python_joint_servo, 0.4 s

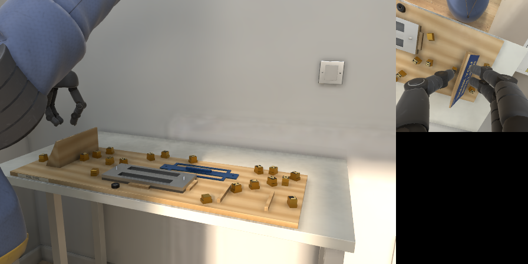R joints 127 0 -112 105 -59 30 85, 615 199 180, 0 0 -100, -35 94 0, 32, tips 0 -28 176, 15 26 178, -15 26 178. Torso joints 626. Base. Camera -232 -723 447, 87 42 -26, 44 -90 1
arm.servo_j([2.216, 0.004, -1.955, 1.836, -1.038, 0.521, 1.490])
arm.gripper.move(0.032)
arm.move_thumb(0.000, -0.028, 0.176)
arm.move_index(0.015, 0.026, 0.178)
arm.move_middle(-0.015, 0.026, 0.178)
torso.move(0.626)
base.move(0.000, 0.000, 0.000)

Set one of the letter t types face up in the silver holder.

arm.servo_j([2.295, 0.061, -2.149, 1.820, -0.884, 0.586, 0.714])
arm.move_thumb(0.000, -0.029, 0.176)
torso.move(0.627)
